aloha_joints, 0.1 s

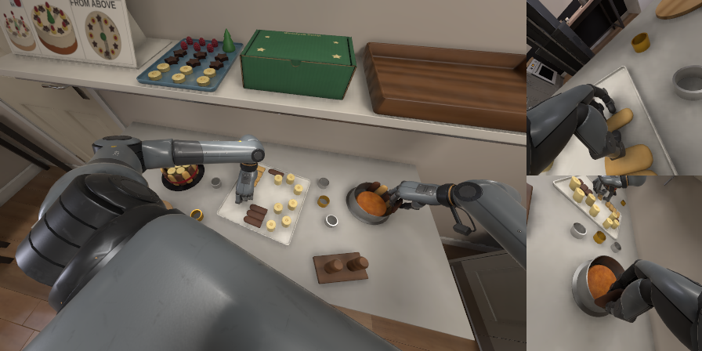R joints 35 64 -45 99 90 -54 -57, 577 -241 92, 18 -9 -98, 16 99 -6, 6, tips 16 33 124, 24 57 126, 6 55 124, -13 41 62. L joints 23 64 -49 110 86 -89 -119, 376 275 6, 12 1 -99, 94 32 12, 19, tips 17 -22 108, 26 -71 109, 6 -44 74, -13 -41 66. Torso joints 736. Base. Head 30 56. Camera 111 36 659, 49 28 -83, 50 -87 0
[0.393, 1.114, -0.859, 1.925, 1.507, -1.556, -2.084, 0.20, 0.017, -0.022, 0.108, 0.026, -0.071, 0.109, 0.006, -0.044, 0.074, -0.013, -0.041, 0.066, 0.604, 1.111, -0.789, 1.719, 1.573, -0.938, -0.990, 0.06, 0.016, 0.033, 0.124, 0.024, 0.057, 0.126, 0.006, 0.055, 0.124, -0.013, 0.041, 0.062, 0.736, 0.000, 0.000, 0.000, 0.525, 0.976]

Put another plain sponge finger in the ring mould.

[0.392, 1.113, -0.860, 1.924, 1.505, -1.554, -2.084, 0.20, 0.017, -0.021, 0.108, 0.026, -0.072, 0.110, 0.006, -0.044, 0.075, -0.013, -0.041, 0.066, 0.605, 1.107, -0.790, 1.711, 1.575, -0.939, -0.996, 0.00, 0.017, 0.037, 0.123, 0.024, 0.054, 0.124, 0.006, 0.055, 0.124, -0.013, 0.041, 0.063, 0.736, 0.000, 0.000, 0.000, 0.524, 0.976]
